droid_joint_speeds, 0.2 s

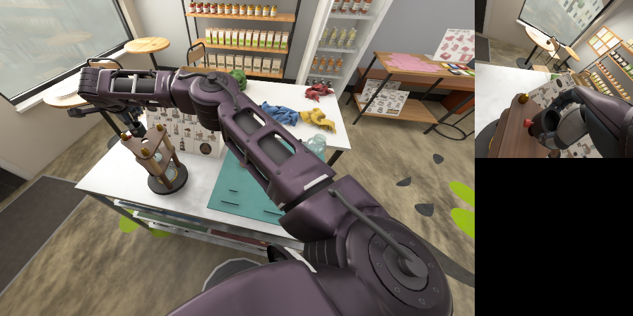R joints 97 -1 -96 55 66 -72 65, 645 79 1157, 0 -1 -100, 100 -6 0, 41, tips 12 12 104, 21 65 105, 6 66 105, -9 36 47, -18 35 43. Torso joints 791. Base. Head -28 52. Camera 119 -36 1506, 55 -29 -78, -46 -89 0

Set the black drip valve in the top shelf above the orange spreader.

[-0.12, 0.01, -0.04, 0.02, -0.10, 0.08, 0.07, 0.68, 0.000, 0.000, 0.000, 0.000, 0.000, 0.000, 0.000, 0.000, 0.000, 0.000, 0.000, 0.000, 0.000, 0.000, 0.000, 0.000, 0.000, 0.000, 0.00, 0.00, 0.00]
